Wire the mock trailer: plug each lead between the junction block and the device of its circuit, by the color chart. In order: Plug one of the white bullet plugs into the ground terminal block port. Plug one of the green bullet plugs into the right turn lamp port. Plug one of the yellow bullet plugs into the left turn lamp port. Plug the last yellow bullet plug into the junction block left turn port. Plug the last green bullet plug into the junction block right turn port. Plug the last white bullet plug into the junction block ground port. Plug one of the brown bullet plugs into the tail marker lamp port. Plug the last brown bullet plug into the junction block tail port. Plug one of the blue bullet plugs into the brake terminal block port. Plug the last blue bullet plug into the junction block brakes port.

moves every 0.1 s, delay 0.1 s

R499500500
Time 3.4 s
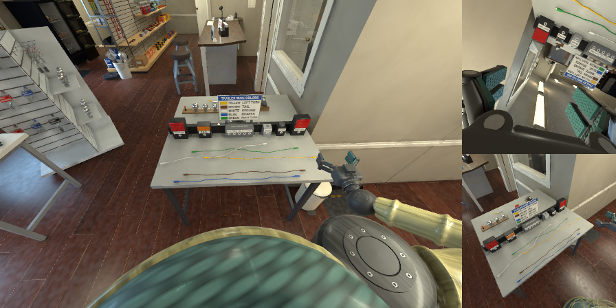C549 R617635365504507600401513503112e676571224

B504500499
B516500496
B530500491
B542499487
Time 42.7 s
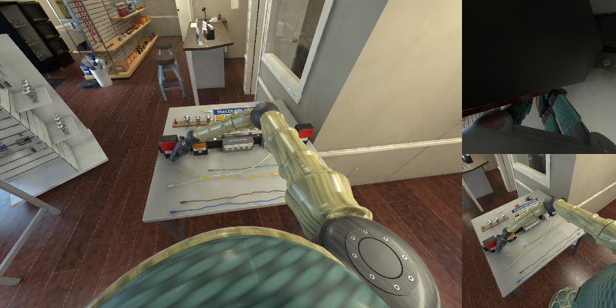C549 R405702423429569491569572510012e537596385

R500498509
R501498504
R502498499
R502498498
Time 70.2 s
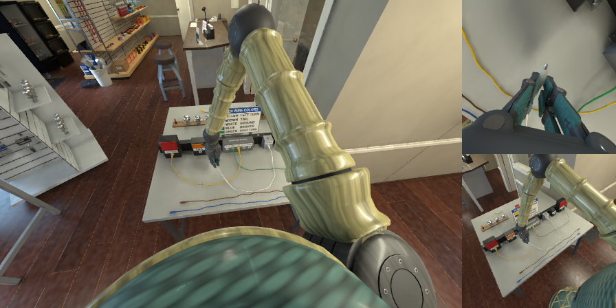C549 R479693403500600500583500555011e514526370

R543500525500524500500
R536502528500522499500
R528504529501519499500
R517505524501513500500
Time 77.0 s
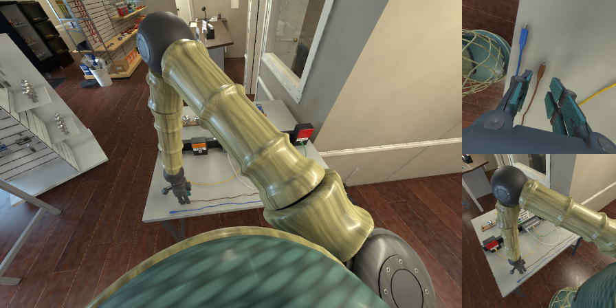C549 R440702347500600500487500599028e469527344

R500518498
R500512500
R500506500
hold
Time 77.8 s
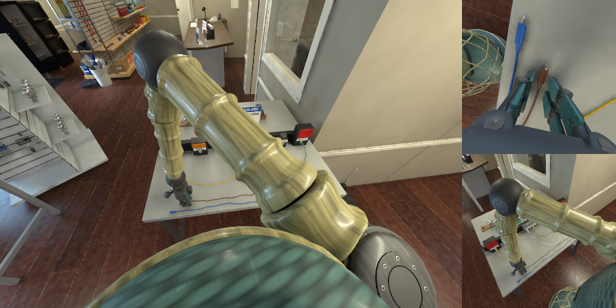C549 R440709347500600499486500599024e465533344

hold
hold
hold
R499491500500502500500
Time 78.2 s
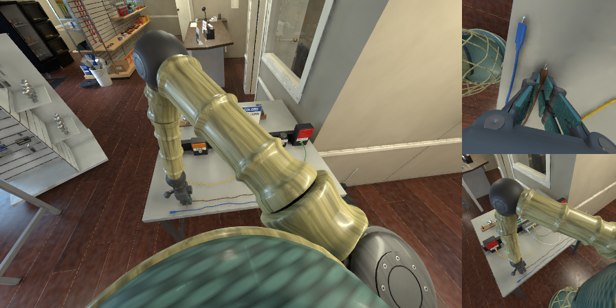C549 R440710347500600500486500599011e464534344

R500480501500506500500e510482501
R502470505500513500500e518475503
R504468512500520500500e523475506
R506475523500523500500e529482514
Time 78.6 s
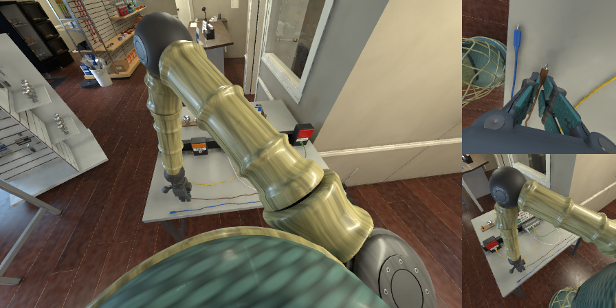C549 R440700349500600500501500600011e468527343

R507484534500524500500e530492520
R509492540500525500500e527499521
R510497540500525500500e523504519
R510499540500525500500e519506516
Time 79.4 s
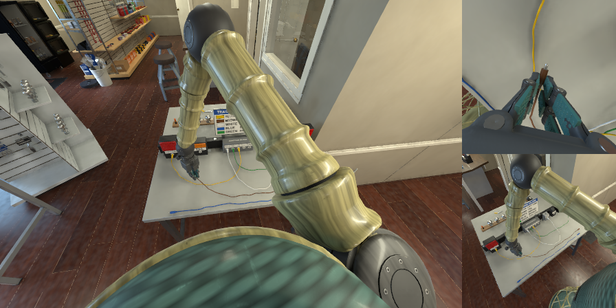C549 R448694381500600500570500571011e490525358

R509498541500525500500e512508510
R508500540501524500500e510510510
R508502540501524500500e508511509
R505503538501523501500
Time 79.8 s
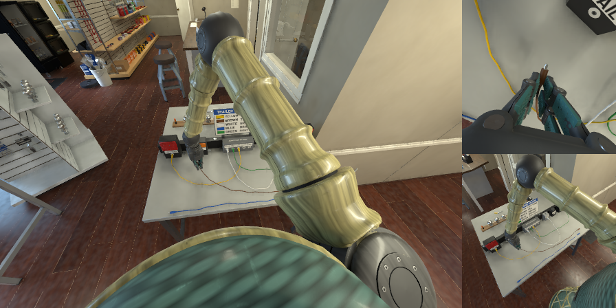C549 R452694400500600499592500540011e496529363

R503504534501520500500
R502504526501514500500
R500502518501507500500
R500501508
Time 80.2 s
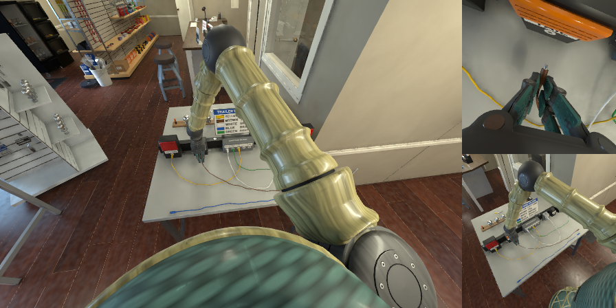C549 R454695413500600500599500514011e498535367

R500500502500501500500
hold
hold
R495507506
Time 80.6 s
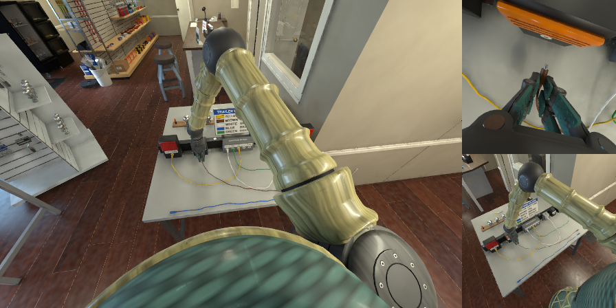C549 R454696415500600500599500513011e497536367

R491514513
R490515516
R492510515
R496504511
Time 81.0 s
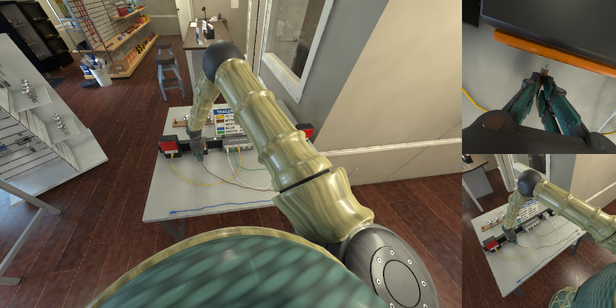C549 R450701420501600499599500513011e496543369

R499500509
R499499508
R499500508
R498500508
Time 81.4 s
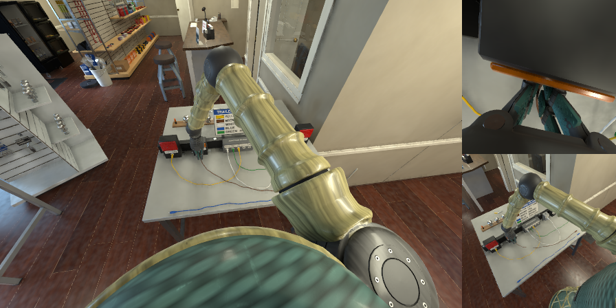C549 R449701425500600500599500513011e497546370

R498499508
R499499509
R498499511
hold
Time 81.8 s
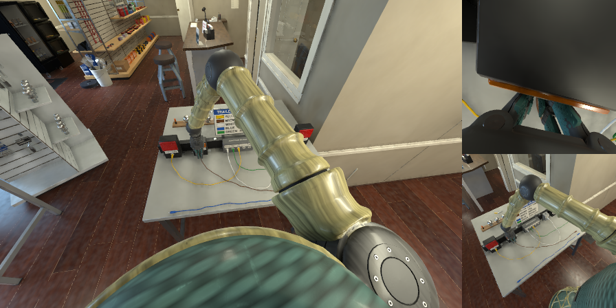C549 R449702428500600499599500513011e497549372

R499499507
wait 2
R499499503
R500499499
R500499498
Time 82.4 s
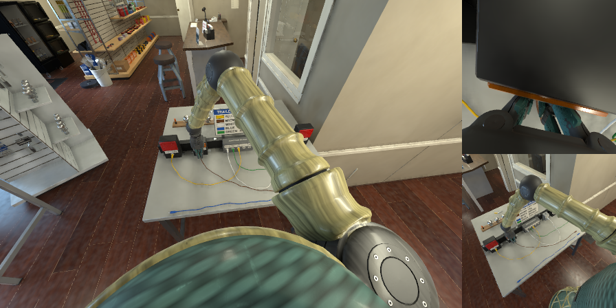C549 R449702427500600499599500513011e497549372

hold
R500498498
hold
hold
R500499499500499500511
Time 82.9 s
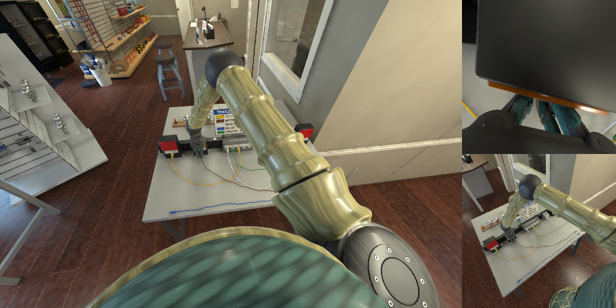C549 R449702427500600500599500513011e497548371

R500500499
hold
hold
hold
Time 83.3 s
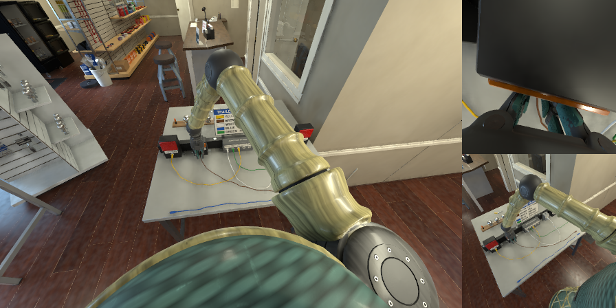C549 R449702427500600500599500514022e497548371

R504489498
R511479494500502500509
R527479488500507500500
R544486482500513500529e521468498
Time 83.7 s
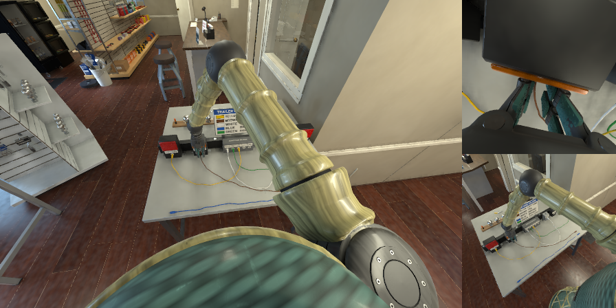C549 R453696425500600500599500511027e499543370

R555491480500516500500
R559495480500517500528
R559497480499517500500
R559497479499517500513
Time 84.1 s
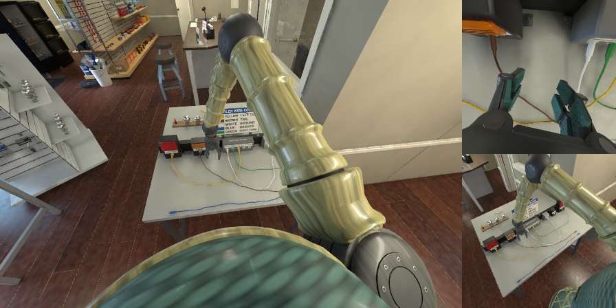C549 R477693416500600501599501486071e508530369

R559497479500518499500
R559497480500518499500
R559497480499517500500
R559497480499517500500
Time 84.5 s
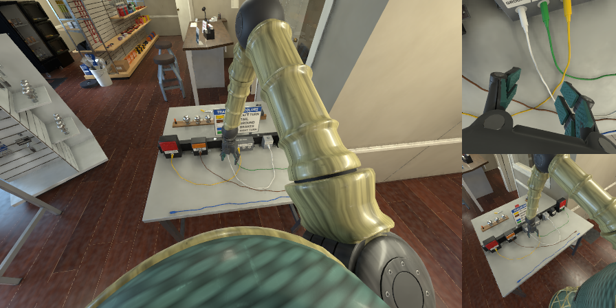C549 R503692407500600501592501460076e519521369

R559497479499517499500
R559496479500517499500
R558497479500517499500
R558497480500517500500
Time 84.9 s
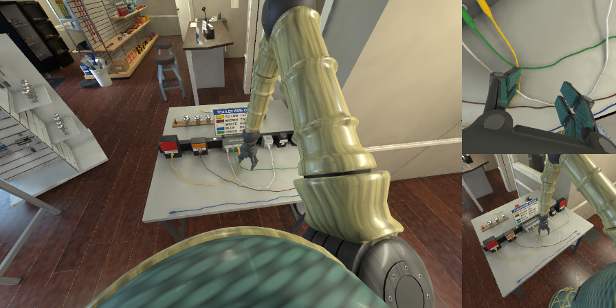C549 R530690398500600500578500437076e534516369

R559497480500517500500
R559497480499518499500
R558497479499517499500
R558496479500517499500
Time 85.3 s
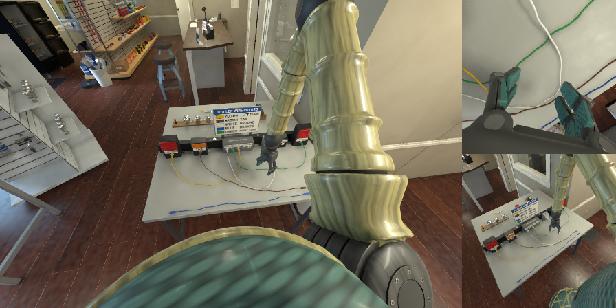C549 R556689389500600500558500419076e553512368

R559496479500517500500
R558497480500517500500
R559499480500517499500
R558501480500517499500
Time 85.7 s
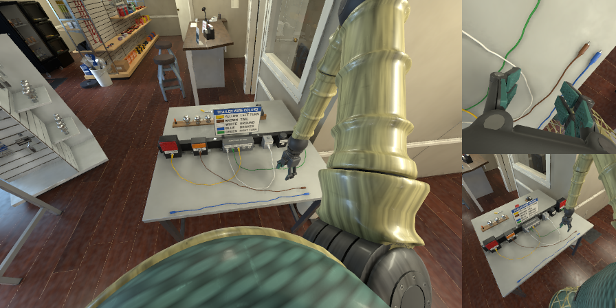C549 R582688380499600500535501406076e576510364

R552507481500516499500
R546513483500514499500
R533513488499509499500
R520510493499505500500
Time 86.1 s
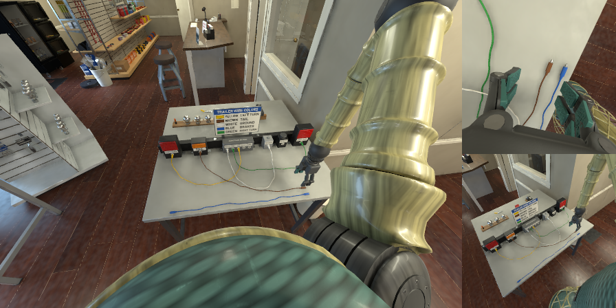C549 R604692372500600500513500401076e596513359

R508505498
hold
hold
hold
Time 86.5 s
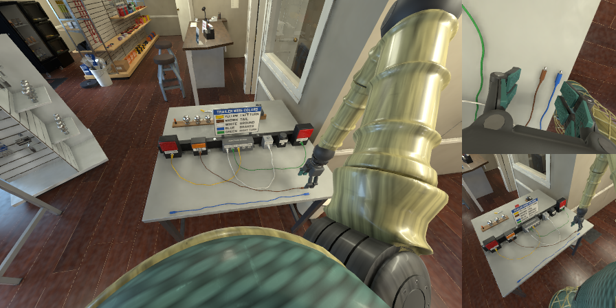C549 R608694371499600500510500401076e601516358

hold
hold
hold
hold
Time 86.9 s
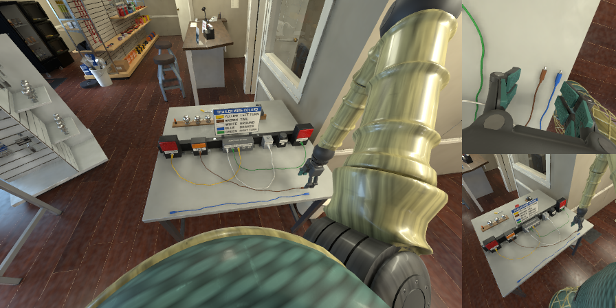C549 R608694371500600499511500401076e601516358

hold
R496509497501500499460
R493521495501500500460
R492530495500501500460
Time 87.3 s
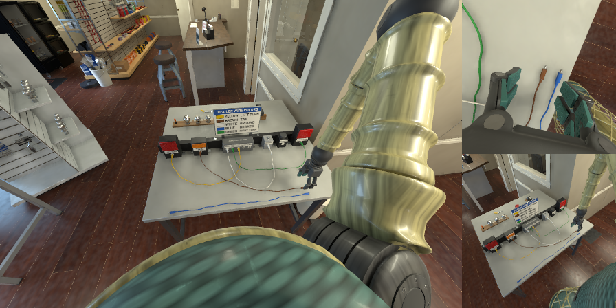C549 R607697371500600500511500401068e601517359

R493532495500501500470
R494525496
R497516498
R499507499
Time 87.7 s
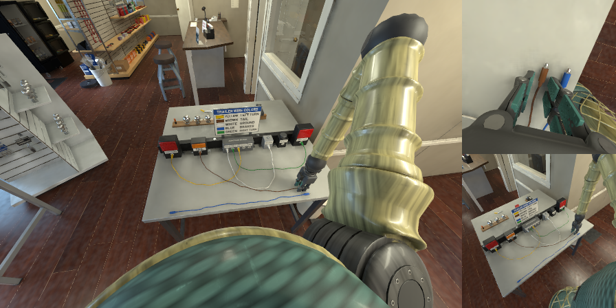C549 R604709369500600500510500400028e601529364

hold
hold
hold
R500500499500500500472
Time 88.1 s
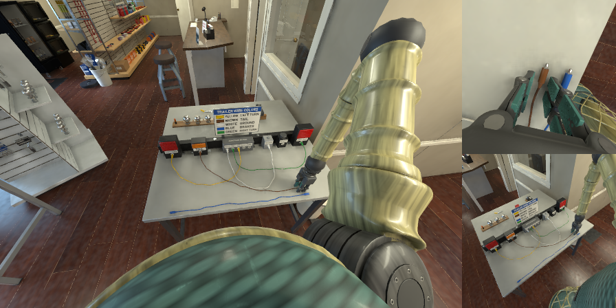C549 R604710369500600500510500400028e602531365

hold
hold
R499500500
hold
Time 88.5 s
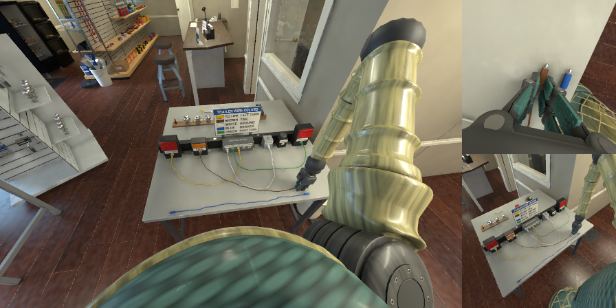C549 R604710369500600500510500400011e602531365

hold
hold
hold
R500489500500498500500
R498476501500494500500
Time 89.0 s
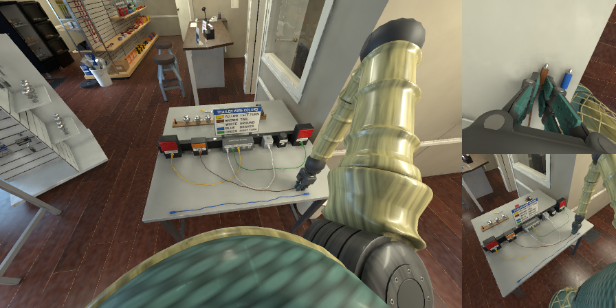C549 R604710369500600500510500400011e602531365

R491467505500487500500
R484464511500480499500
R472473521500476499500
R464487528500475499500
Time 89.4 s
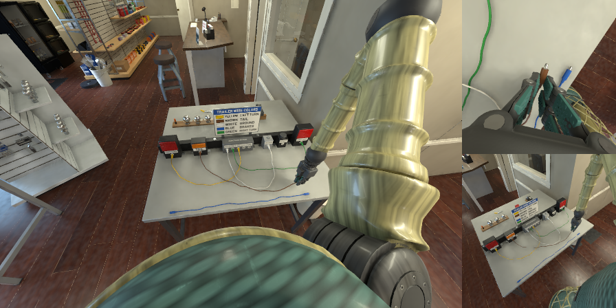C549 R599696373500600501533501406011e596519362

R460496532499475500500
R460499533499474500500
R460499532500474500500e474503508
R459498531501475501500e478504507
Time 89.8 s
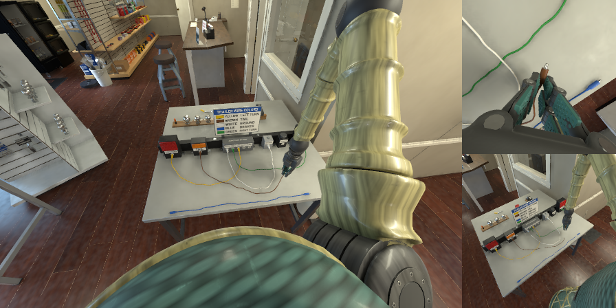C549 R582694387501600499567499426011e579517366

R460497531501475501500e479504507
R459498531500475500500e480506507
R459499532500475500500e483507506
R460499532500475500500
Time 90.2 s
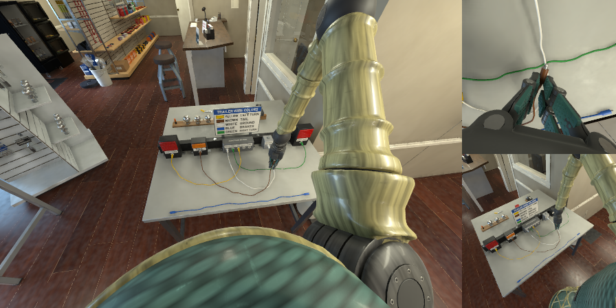C549 R564693401501600500590499457011e569518370

R461499532500475501500
R463500533501475501500
R468503534501476500500
R473504533500479500500
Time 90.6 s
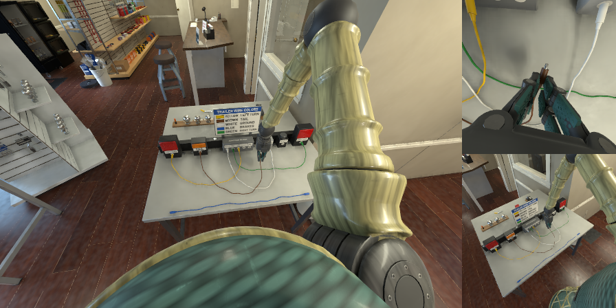C549 R547694416500600500600500494011e563523373

R481504526500486501500
R490503518501493501500
R496502508
hold
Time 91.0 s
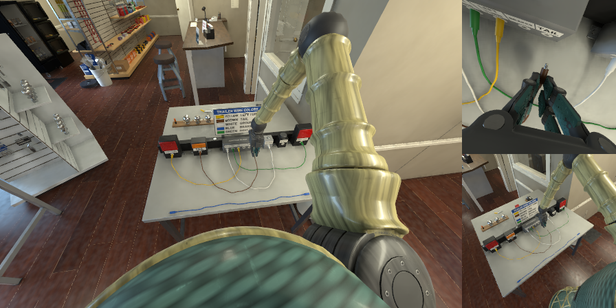C549 R540695426500600500599500513011e562530375

hold
hold
R500499500
hold
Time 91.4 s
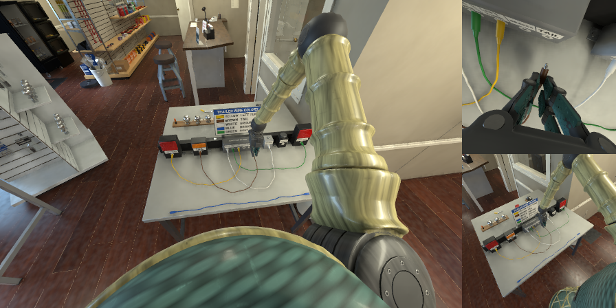C549 R540695426500600500599500513011e563530376

R497503503
R492511510
R491515514
R492513516
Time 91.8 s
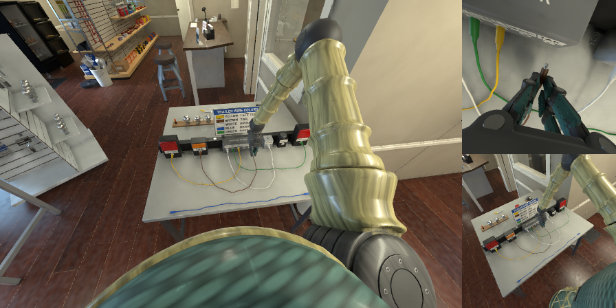C549 R538699430500600500599500513011e562533377

R494507513
R497502510
R498500508
R498499508
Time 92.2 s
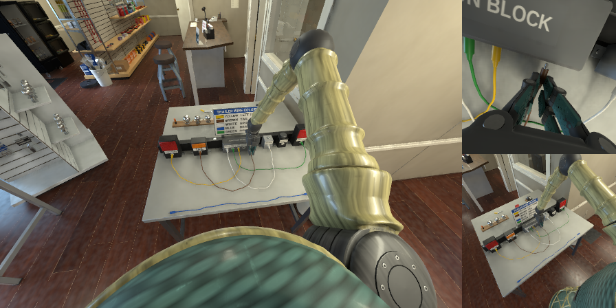C549 R536702435500600500599500513011e560539379

R498499508
R499499508
R498498509
R498498511501499500500
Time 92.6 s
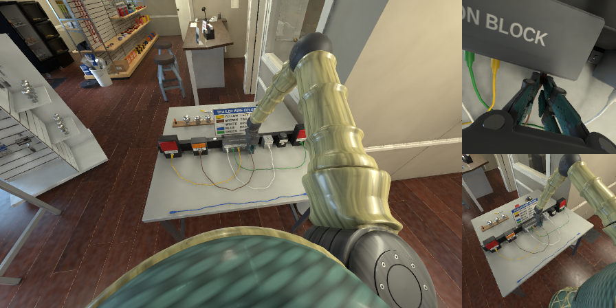C549 R536702438500600499599500513011e560541380

R498499510
hold
hold
R498499508
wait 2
R499499503
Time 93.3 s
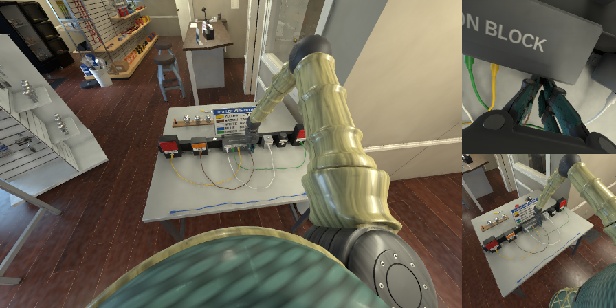C549 R536702439500600498599500513011e560542381

R500499498
hold
R499498498e503498499
hold
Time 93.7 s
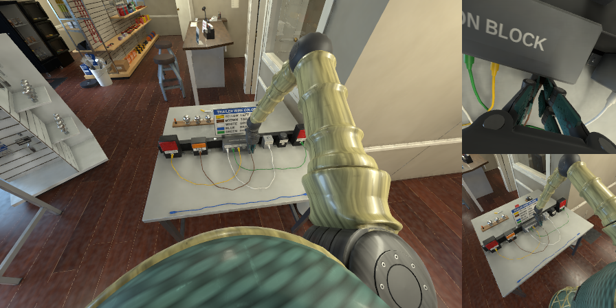C549 R536702438500600500599500513011e560541380

R499498498
hold
hold
R499498499500500500511
R499499500
